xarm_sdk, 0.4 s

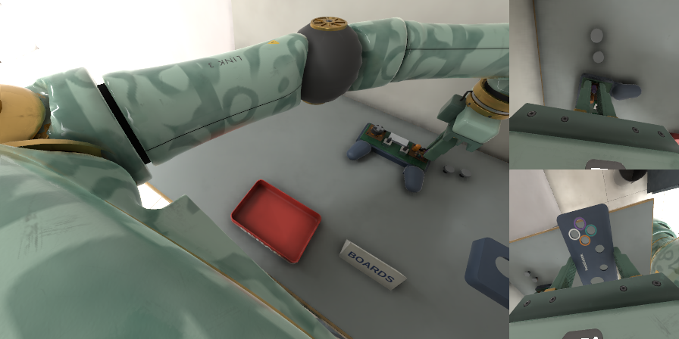R 385 -205 106, -1 1 -100, -100 -8 1, 65. L 597 -48 39, 0 0 -100, -100 -9 0, 13. Base. Head 42 58. Camera 151 46 397, 39 35 -85, 67 -74 0
right.set_servo_cartesian([385.0, -205.3, 106.0, 179.6, 0.4, -85.2])
right.set_gripper_position(500)
left.set_servo_cartesian([597.4, -47.6, 39.3, -179.8, 0.2, -85.0])
left.set_gripper_position(100)
base.move(0.0, 0.0, 0.0)
head.move(42.4, 58.3)

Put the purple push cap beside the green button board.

right.set_servo_cartesian([384.9, -205.3, 106.1, 179.6, 0.4, -85.2])
right.set_gripper_position(423)
left.set_servo_cartesian([597.9, -47.8, 39.7, -179.8, 0.2, -85.0])
left.set_gripper_position(61)
head.move(42.3, 58.3)
